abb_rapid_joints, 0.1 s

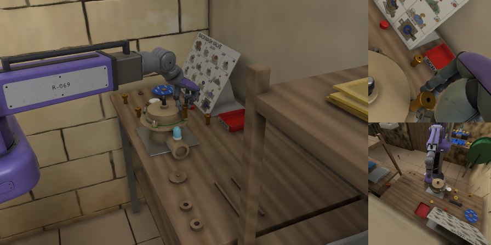R joints -5 85 67 3 -52 -3, 688 85 150, -7 1 -100, 99 14 -7, 19, tips 14 30 122, 24 64 123, 7 64 123, -8 28 64, -17 31 57. Torso joints 702. Base. Camera 89 -831 694, 48 73 -49, 83 -56 -4
MoveAbsJ [-5.5,85.4,67.3,2.8,-52.3,-3.2], vmax, fine, tool0;
g_MoveTo 19.2;
Set_thumb [13.8,29.9,121.7];
Set_index [23.9,63.9,123.0];
Set_middle [6.8,64.4,123.0];
Set_ring [-7.7,28.2,64.2];
Set_little [-17.0,30.9,56.8];
Set_torso [701.5];
Set_base [0.0,0.0,0.0];

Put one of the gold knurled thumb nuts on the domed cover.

MoveAbsJ [-10.9,85.5,70.9,-19.5,-57.9,38.5], vmax, fine, tool0;
g_MoveTo 4.2;
Set_thumb [16.8,44.9,115.7];
Set_index [22.1,53.9,120.7];
Set_middle [6.2,54.0,119.0];
Set_ring [-7.8,28.3,62.7];
Set_little [-16.5,30.9,57.5];
Set_base [-0.1,0.1,0.0];
